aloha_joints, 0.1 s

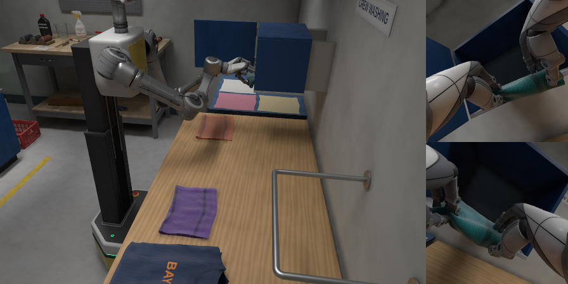R joints 59 -1 -66 85 -24 -86 85, 669 208 1137, 66 11 -74, 75 -3 66, 42, tips 14 22 134, 24 80 136, 7 80 135, -11 81 131. L joints 6 12 1 123 -3 -30 20, 650 325 1139, 88 -7 -47, -47 -8 -88, 4, tips 17 -39 134, 25 -58 137, 8 -60 137, -11 -56 132. Torso joints 825. Base. Camera 718 -1504 1749, -13 85 -51, 99 15 1
[0.101, 0.206, 0.016, 2.155, -0.044, -0.528, 0.345, 0.04, 0.017, -0.039, 0.134, 0.025, -0.058, 0.137, 0.008, -0.060, 0.137, -0.011, -0.056, 0.132, 1.033, -0.019, -1.153, 1.481, -0.417, -1.498, 1.490, 0.41, 0.014, 0.022, 0.134, 0.024, 0.080, 0.136, 0.007, 0.080, 0.135, -0.011, 0.081, 0.131, 0.825, 0.000, 0.000, 0.000]

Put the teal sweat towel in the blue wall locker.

[0.102, 0.207, 0.016, 2.153, -0.043, -0.527, 0.345, 0.00, 0.021, -0.074, 0.118, 0.020, -0.035, 0.126, 0.006, -0.047, 0.130, -0.011, -0.050, 0.129, 1.025, -0.018, -1.158, 1.477, -0.423, -1.491, 1.497, 0.41, 0.014, 0.022, 0.134, 0.024, 0.080, 0.136, 0.006, 0.080, 0.135, -0.011, 0.081, 0.131, 0.825, 0.000, 0.000, 0.000]
